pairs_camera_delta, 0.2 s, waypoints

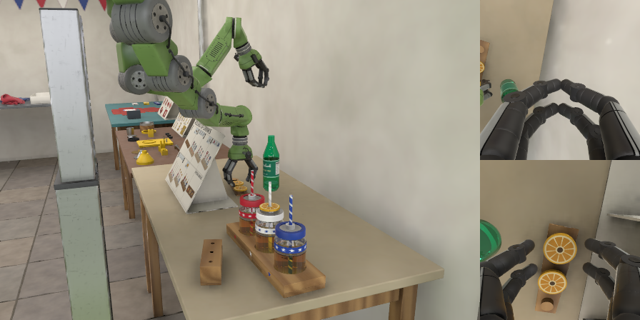R 2 82 1638, 1 97 25, -91 12 -40, 64, tips 19 -40 146, 18 40 146, -18 40 146, -18 -40 147. L 88 -315 1707, 45 75 49, 71 -63 31, 0, tips 18 7 146, 18 -6 146, -18 -9 146, -18 4 146. Base. Camera 543, -1 -97 -25

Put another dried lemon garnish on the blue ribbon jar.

R: position x=+0 y=+3 z=+1 grip=-1 thumb thumb_x=+0 thumb_y=+1 thumb_z=+0 index index_x=+0 index_y=-1 index_z=+0 middle middle_x=+0 middle_y=-1 middle_z=+0 ring ring_x=+0 ring_y=+1 ring_z=+0 | L: position x=+0 y=+0 z=+0 rotation rx=+0.1 ry=+0.0 rz=+0.1 thumb thumb_x=+0 thumb_y=-2 thumb_z=-1 index index_x=+0 index_y=+3 index_z=-2 middle middle_x=+0 middle_y=+3 middle_z=-1 ring ring_x=+0 ring_y=-3 ring_z=-2 | base forward=+0 left=+0 turn_left=+0.0
